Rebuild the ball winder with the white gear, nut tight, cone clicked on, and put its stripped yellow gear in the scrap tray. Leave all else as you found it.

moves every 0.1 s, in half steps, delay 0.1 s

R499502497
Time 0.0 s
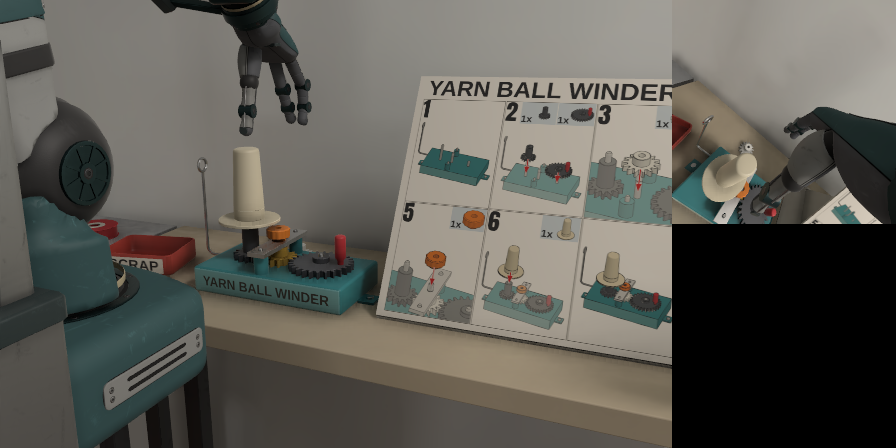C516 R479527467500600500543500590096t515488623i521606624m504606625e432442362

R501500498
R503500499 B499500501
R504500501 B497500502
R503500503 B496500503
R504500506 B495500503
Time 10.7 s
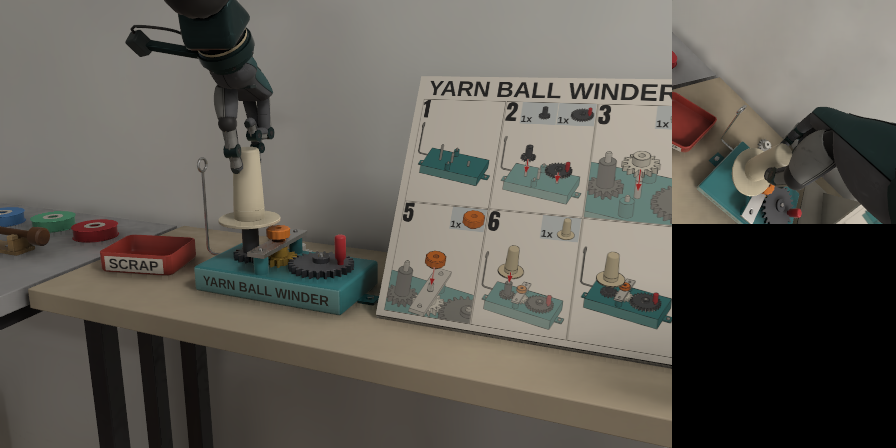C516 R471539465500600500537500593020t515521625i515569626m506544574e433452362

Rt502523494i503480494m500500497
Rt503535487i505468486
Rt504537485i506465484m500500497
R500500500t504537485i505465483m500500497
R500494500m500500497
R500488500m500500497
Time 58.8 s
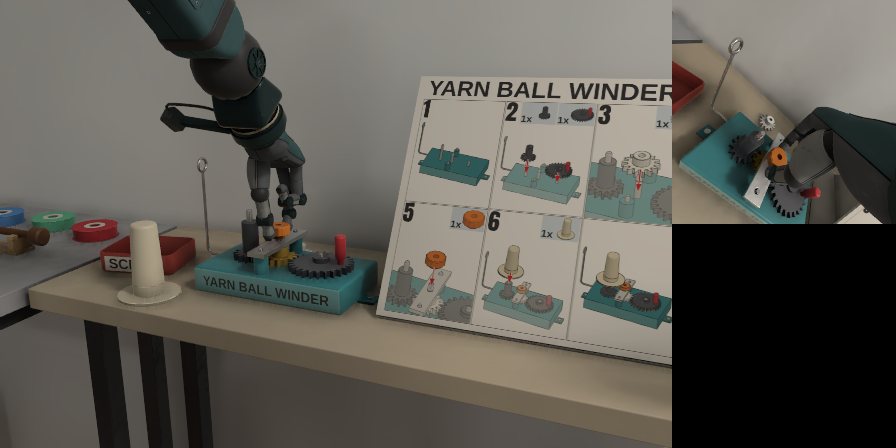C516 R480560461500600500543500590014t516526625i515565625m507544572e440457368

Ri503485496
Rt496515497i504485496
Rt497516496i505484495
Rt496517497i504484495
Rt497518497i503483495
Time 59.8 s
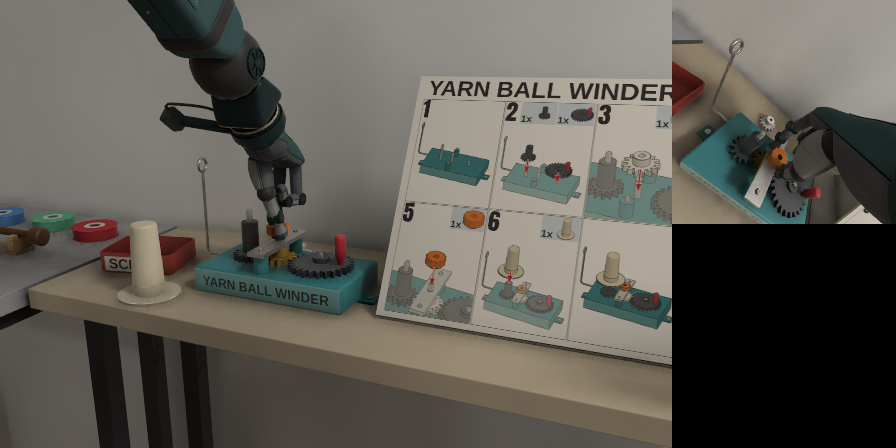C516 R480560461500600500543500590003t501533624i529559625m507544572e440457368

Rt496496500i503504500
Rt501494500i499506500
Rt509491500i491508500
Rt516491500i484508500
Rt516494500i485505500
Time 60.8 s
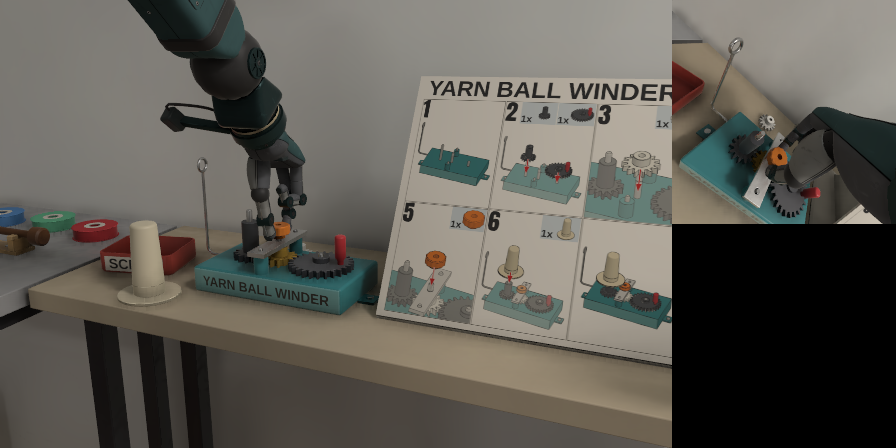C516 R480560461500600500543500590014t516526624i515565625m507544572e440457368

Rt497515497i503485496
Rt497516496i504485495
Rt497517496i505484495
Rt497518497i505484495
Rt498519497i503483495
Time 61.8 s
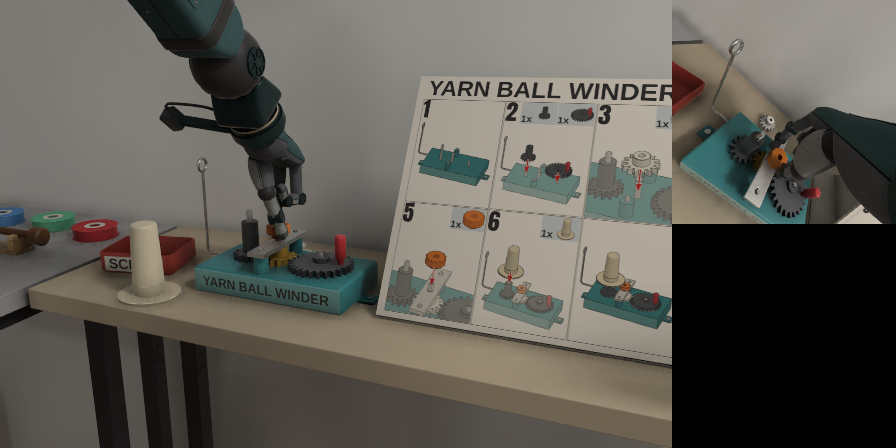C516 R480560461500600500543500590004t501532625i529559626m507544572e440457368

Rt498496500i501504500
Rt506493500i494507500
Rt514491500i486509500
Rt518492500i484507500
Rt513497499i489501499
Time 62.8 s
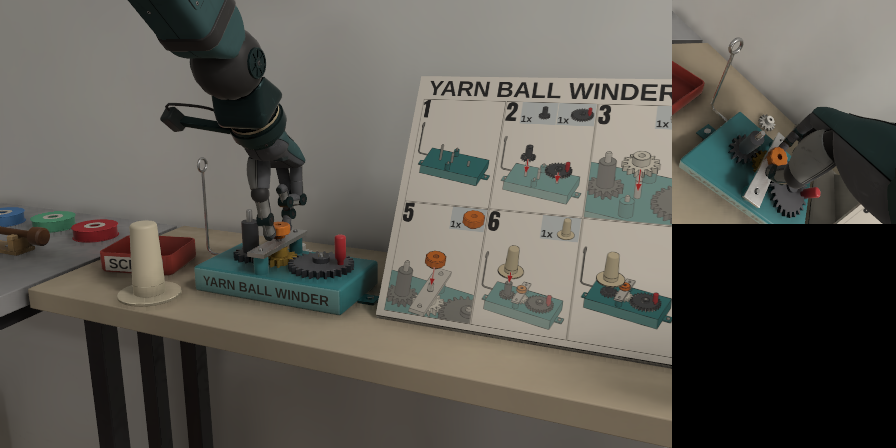C516 R480560461500600500543500590014t516526624i515565625m507544572e440457368

Rt496515496i504485495
Rt497516496i505484495
Rt497517497i504484495
Rt498518497i503483495
Rt499519497i502483495
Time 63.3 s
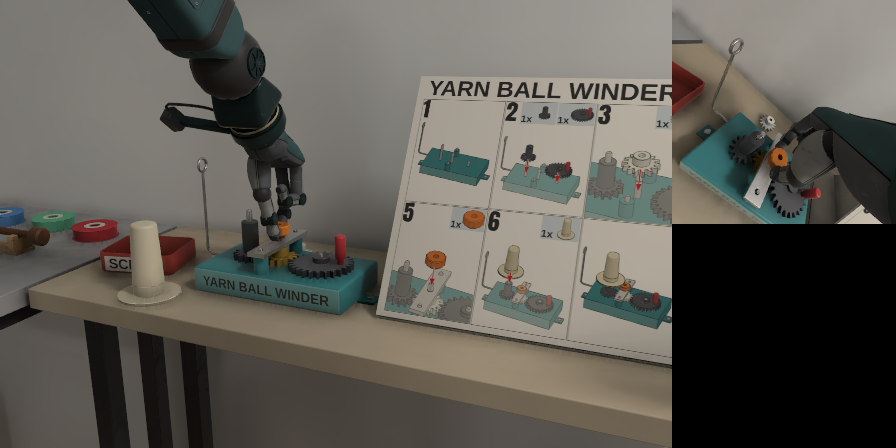C516 R480560461500600500543500590012t509527624i521564626m507544572e440457368

Rt501519497i500483495
Rt503518498i498484495
Rt496501500i504499500
Rt495497500i505502500
Rt496496500i503504500
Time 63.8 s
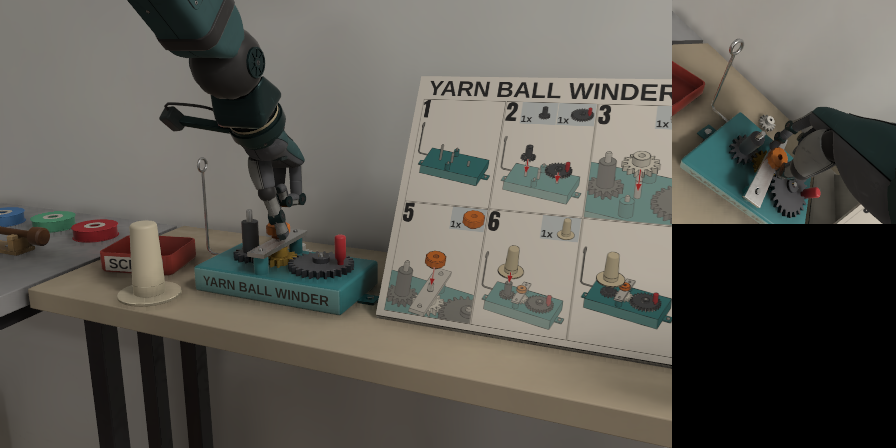C516 R480560461500600500543500590003t500533625i530559625m507544572e440457368

Rt502493500i497506500
Rt511491500i489508500
Rt517492500i484508500
Rt515496500i486504500
Rt509503499i493497499
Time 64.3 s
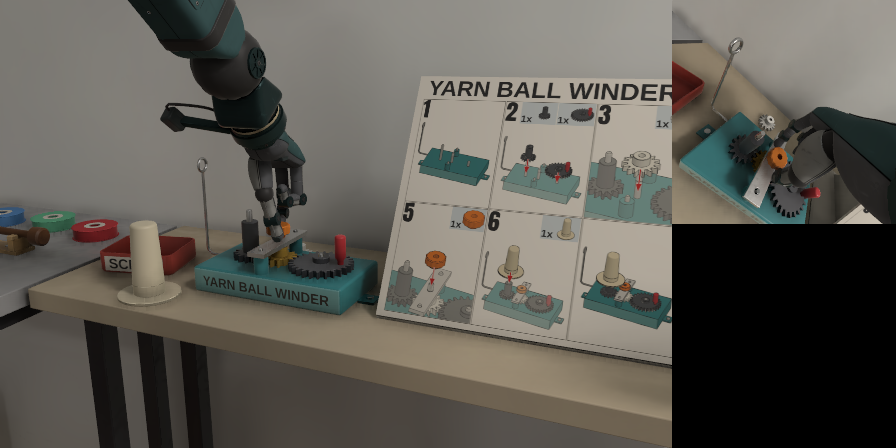C516 R480560461500600500543500590018t508523625i522569625m507544572e440457368

Rt504511498i499488498
Rt502516497i502483497
Rt497515497i502484497
hold
Rt496515496i503485495
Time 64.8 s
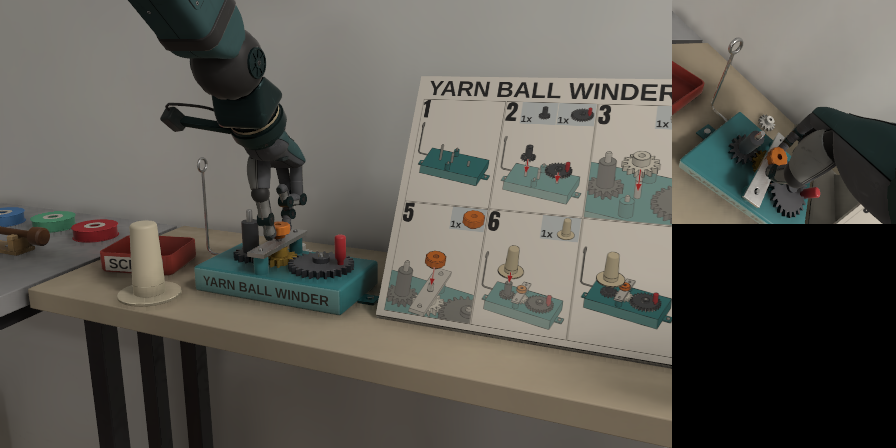C516 R480560461500600500543500590014t516526624i515565626m507544572e440457368

Rt497516496i504485495
Rt497517497i505484495
Rt498518497i505484495
Rt498519497i503483495
Rt500519497i501483495
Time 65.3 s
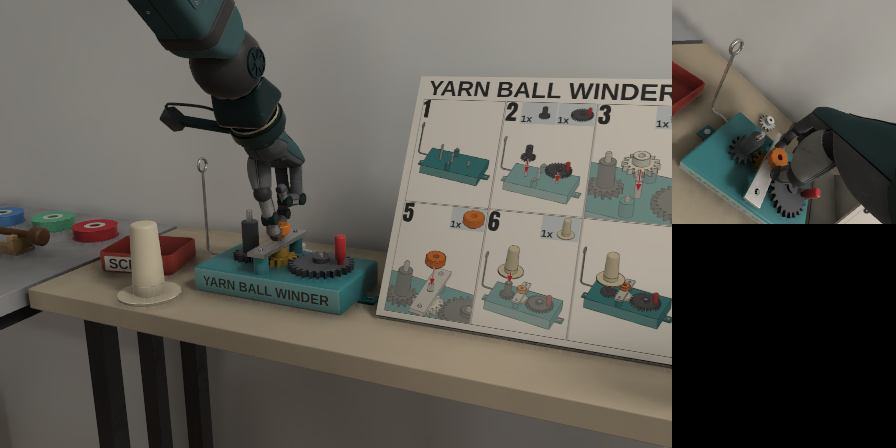C516 R480560461500600500543500590011t507528625i523563626m507544572e440457368

Rt502518498i498483496
Rt496502500i503498500
Rt495498500i504501500
Rt495497500i504503500
Rt500495500i500505500
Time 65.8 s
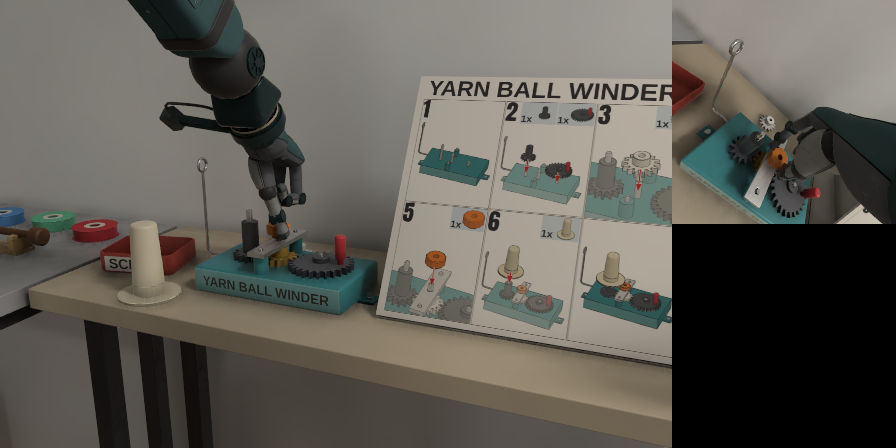C516 R480560461500600500543500590005t498532624i531560626m507544572e440457368

Rt508492500i493508500
Rt516491500i486508500
Rt517493500i484506500
Rt512499499i490500499
Rt506508498i497491498
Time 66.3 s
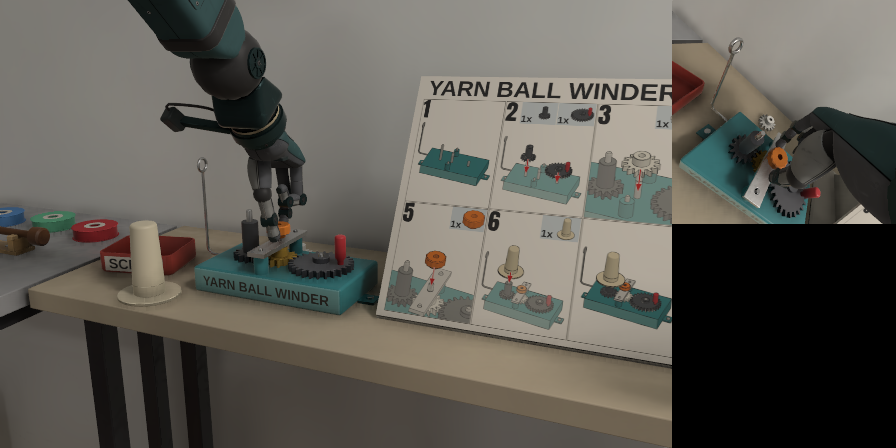C516 R480560461500600500543500590020t513522625i517570626m507544572e440457368

Rt502516497i501484497
Rt501516497i502484497
Rt496514497
Rt496514497i503485496
Rt496515497i504485495
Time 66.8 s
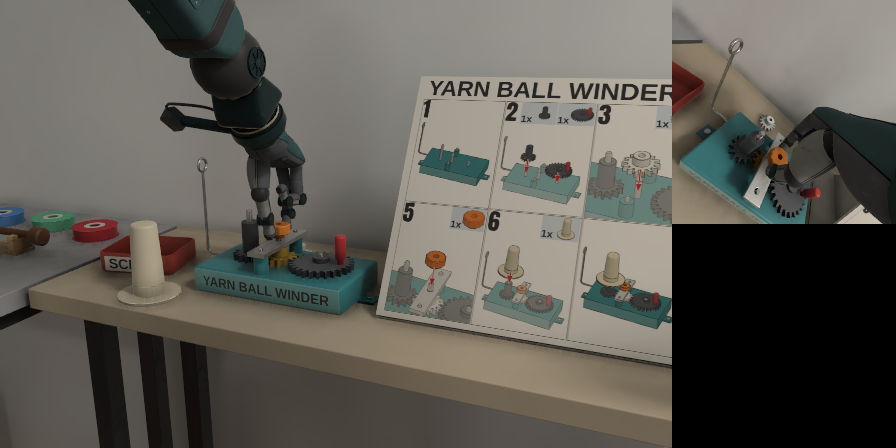C516 R480560461500600500543500590013t515526624i515565626m507544572e440457368

Rt497516497i505484495
Rt498518497
Rt499518497i503484495
Rt501519497i502483495
Rt502518498
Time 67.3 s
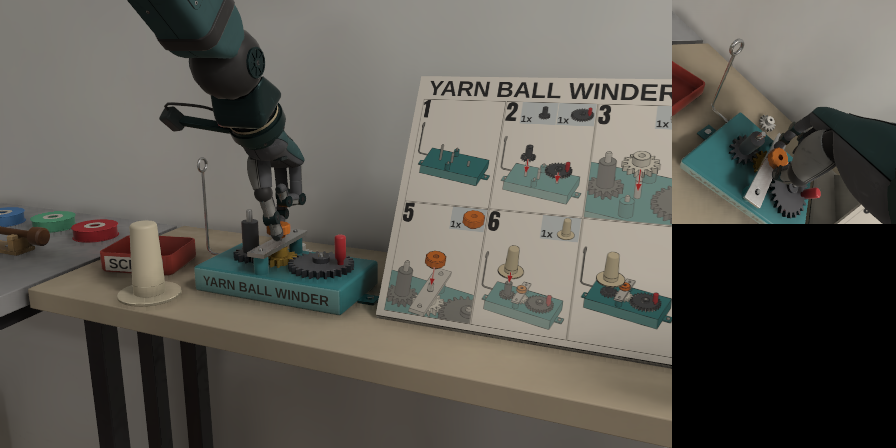C516 R480560461500600500543500590009t505529624i524563626m507544572e440457368

Rt504517498i497484495
Rt497499500i503501500
Rt496496500i504503500
Rt497494500i502505500
Rt504492500i496507500
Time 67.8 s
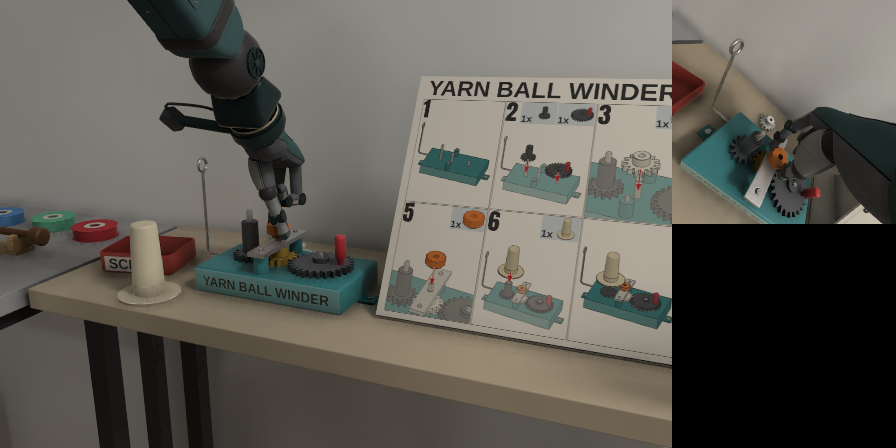C516 R480560461500600500543500590004t498532624i532559625m507544572e440457368

Rt512491500i488509500
Rt518492500i484507500
Rt514496500i487503500
Rt508504499i494495499
Rt503513498i500487498
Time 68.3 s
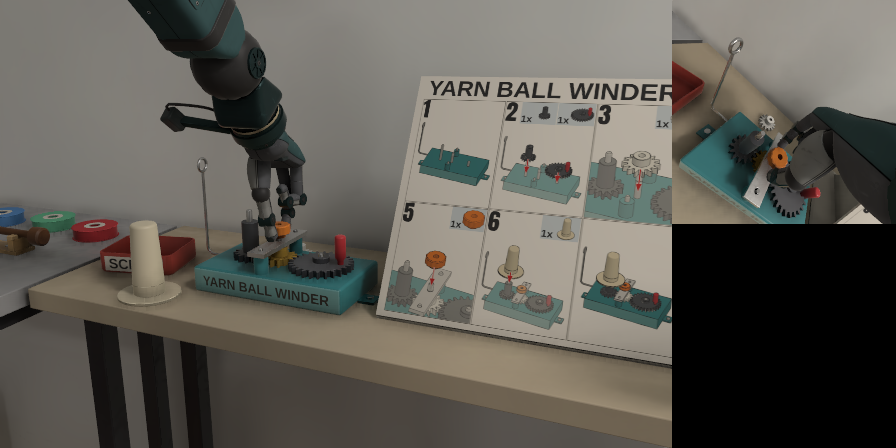C516 R480560461500600500543500590020t514522625i517570625m507544572e440457368

Rt501517497i502483497
Rt497515497i502485497
hold
Ri503485496
Rt498515496
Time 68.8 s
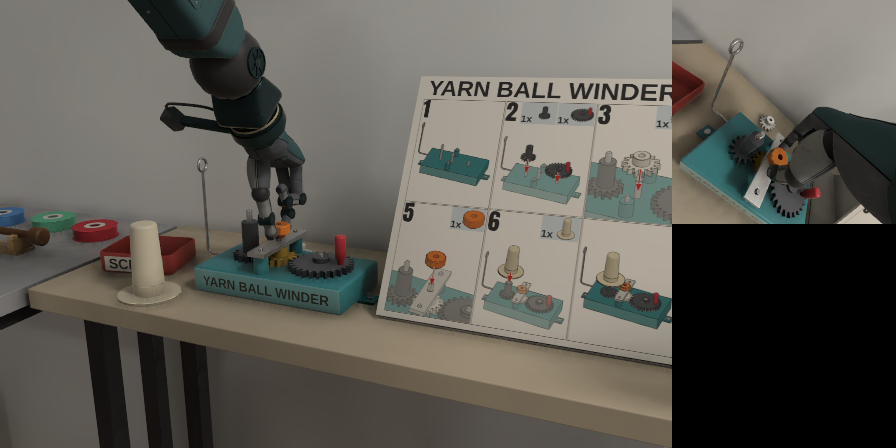C516 R480560461500600500543500590013t513526624i515565626m507544572e440457368

Ri504485495
Rt499516497
Rt500516497i503485495
Rt501516497
hold
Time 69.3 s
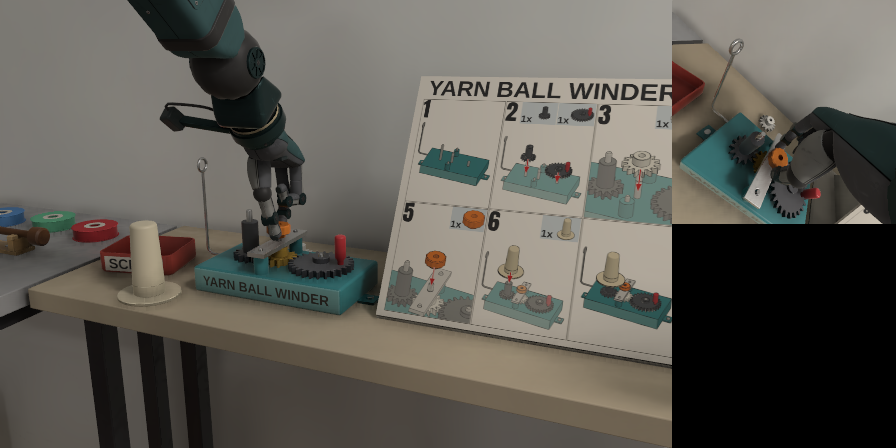C516 R480560461500600500543500590011t507528624i522563625m507544572e440457368

Rt500498500i501502500
Rt499495501i502505500
Rt499495501i502505500
Rt502495500i499504500
Rt506497500i494503500
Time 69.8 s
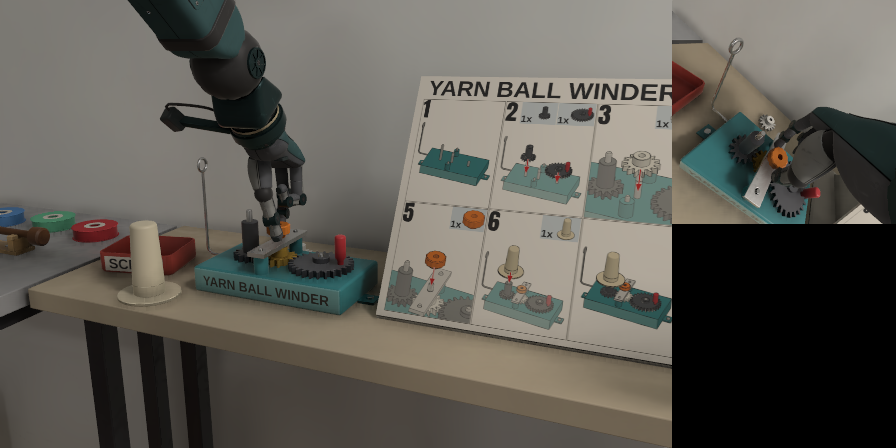C516 R480560461500600500543500590016t505524625i524567625m507544572e440457368

Rt509497500i491502500
Rt509498500i492501500
Rt506503500i497497500
Rt503511498i500489498
Rt501517497i502483497
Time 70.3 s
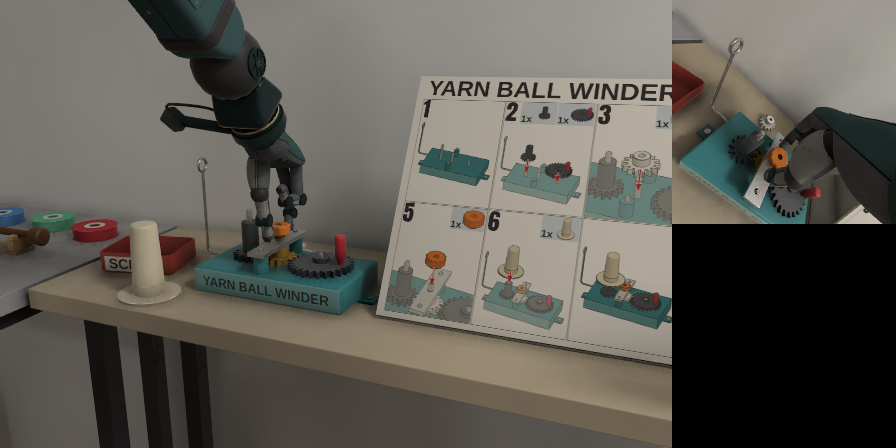C516 R480560461500600500543500590021t516521625i515570626m507544572e440457368

Rt497515496i502484496
Rt497514497
hold
hold
hold
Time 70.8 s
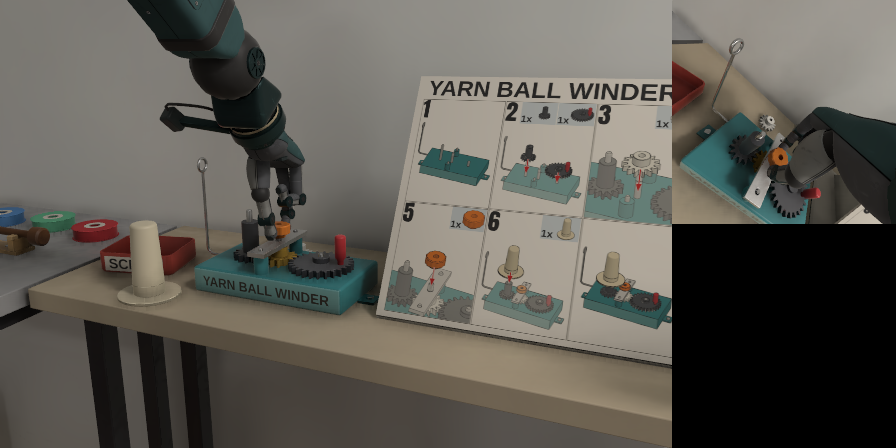C516 R480560461500600500543500590013t514526624i515565625m507544572e440457368

Rt499514497
hold
hold
hold
Rt504514496i502486496
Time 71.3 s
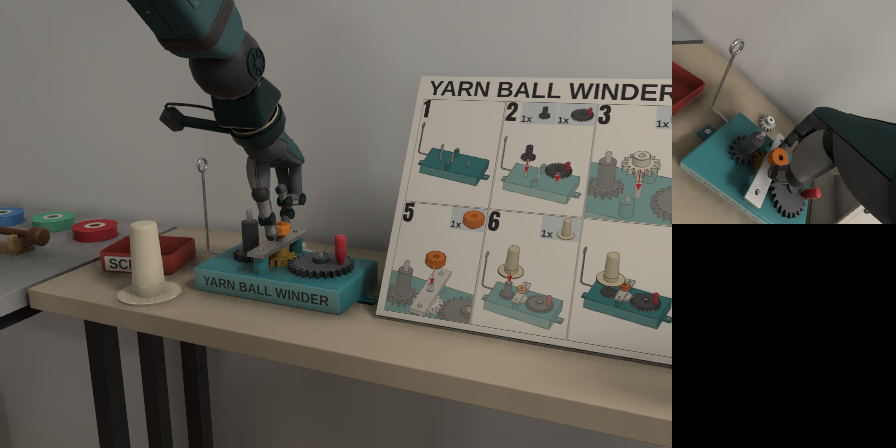C516 R480560461500600500543500590013t512527625i515565625m507544572e440457368

Rt503508498i501493498
Rt502498500i500502500
Rt501494500i500506500
hold
Ri500503500
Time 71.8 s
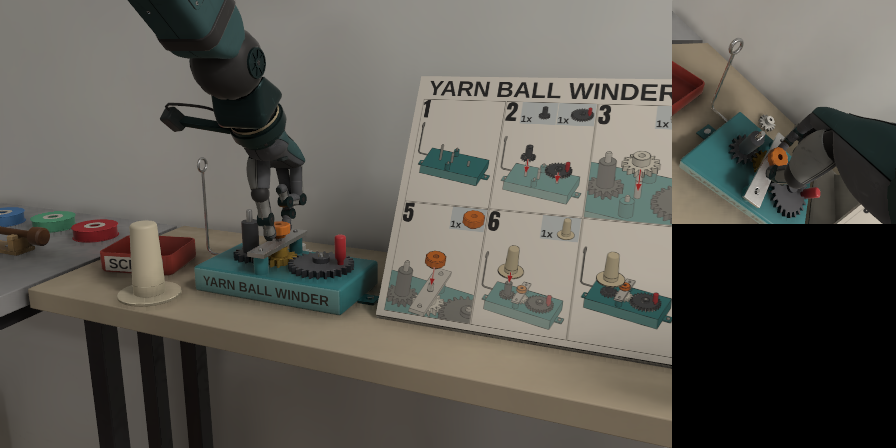C516 R480560461500600500543500590019t515523625i515569625m507544572e440457368

Rt500499500
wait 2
Rt500501500i500501500m500500502
hold
Rt500503500i500497500m500499502
Rt500506500i500495500
Ri500495500
Rt500505500i500495500
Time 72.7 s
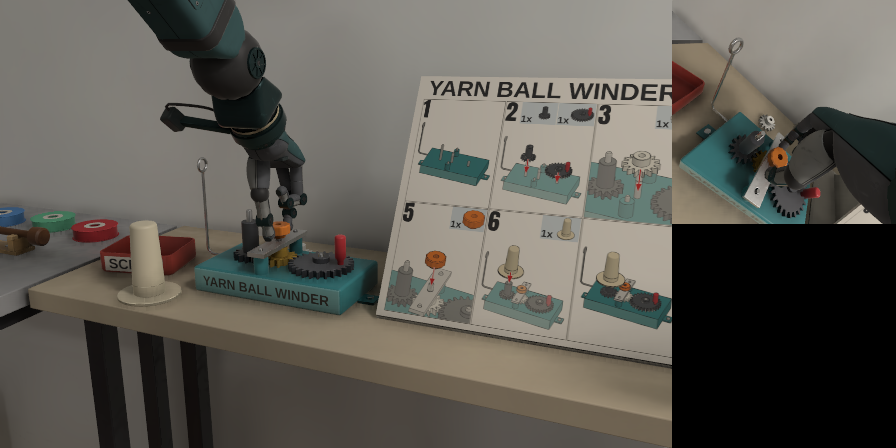C516 R480560461500600500543500590017t515524625i516568626m507543574e440457368

Rt500501500i500499500
Rt500505499i500495499m500500499
Rt501509497i501491497m500500497
Rt500511497i501489497
Rm500500497
R500500500t500511497m500500497
R500494500m500500497
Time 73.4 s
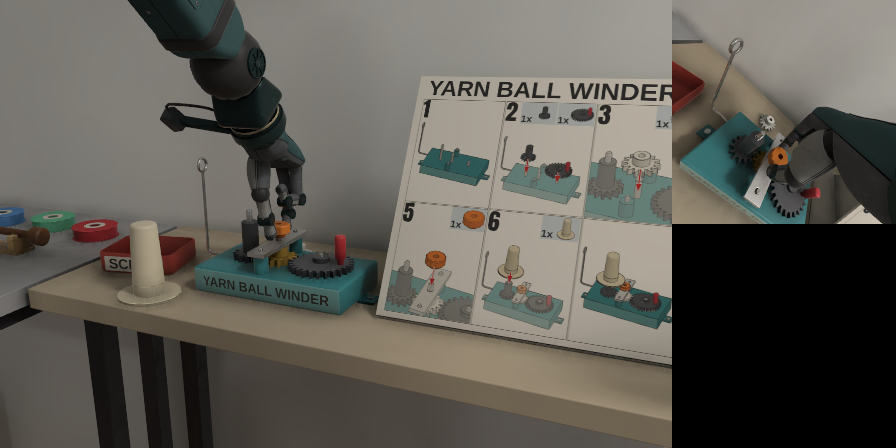C516 R480560461500600500543500590013t515527624i515565625m507543571e440457368

R500490500m500500497
R500492500
R500496500i502489497m500500497
hold
Rt502510498m500500497
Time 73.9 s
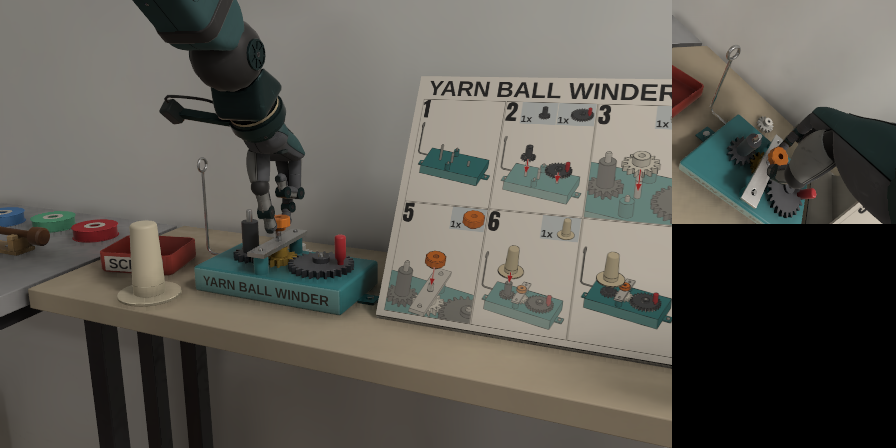C516 R480558461500600500543500590012t515527624i515566625m507544566e439457368

hold
hold
R501492498500502500500t501511498m500501499
R503478497
R510470482500504500500
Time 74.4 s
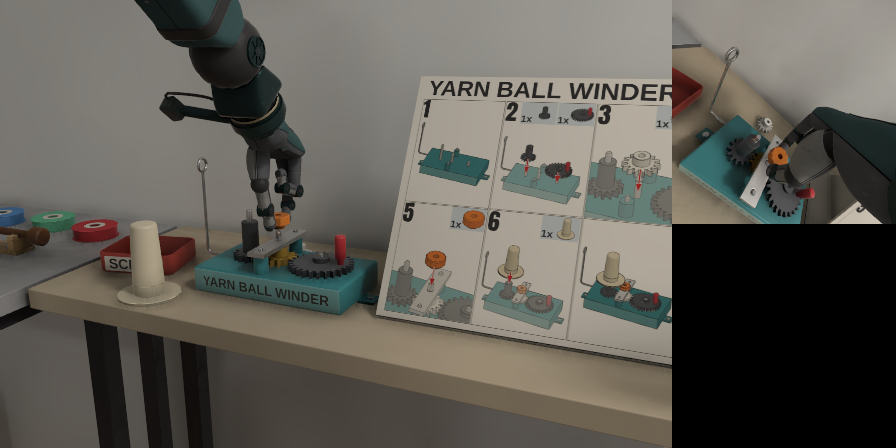C516 R480556460500600500544500590013t515527624i516565625m507544563e439456367

R522470465500506500500
R533478446500510500500
R541488434500514500500
R549504423500516500500
R550516420500516500500
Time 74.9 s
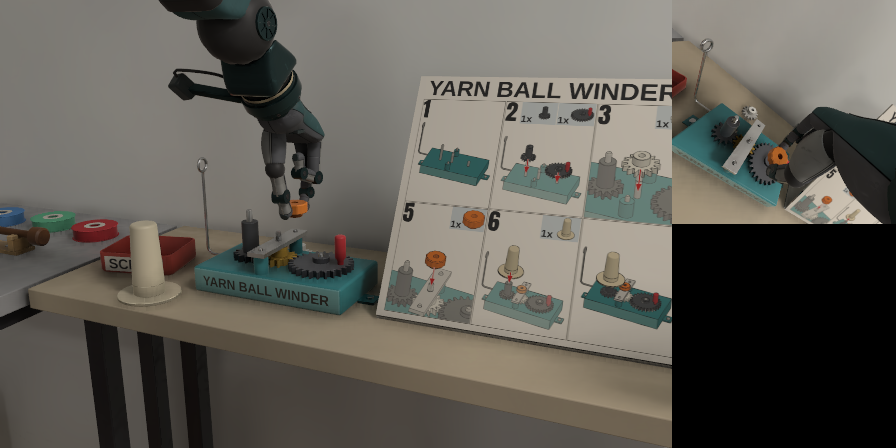C516 R489551446500600501553500585013t515527624i516565625m507545563e439450357

R549530423500516500500
R547544427500516500500
R542560436497514501500
R535570446498512499500
R525570462500508500500
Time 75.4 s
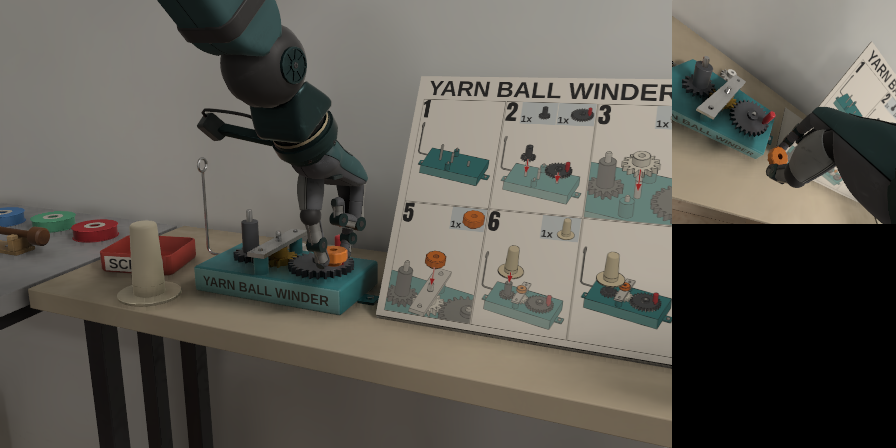C516 R499561430500600500563500577013t515527624i516565625m507545563e442450354

R516566476500506500500
R509556486
R504546493
R503530497
R501518498
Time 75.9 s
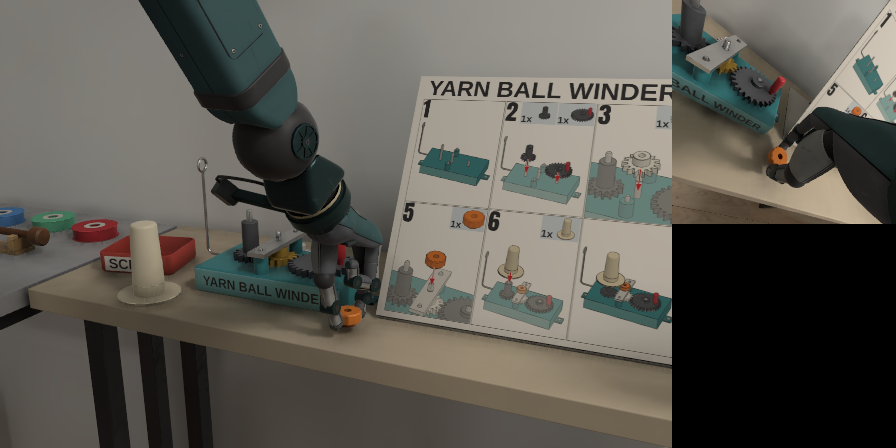C516 R502576425500600500566500575013t515527624i516565625m507545563e450456359

R500508500
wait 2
Rt500510498i501491498
R500500500t500504499i500496499
Rt500499500i500501500
Rt500497500i500502500
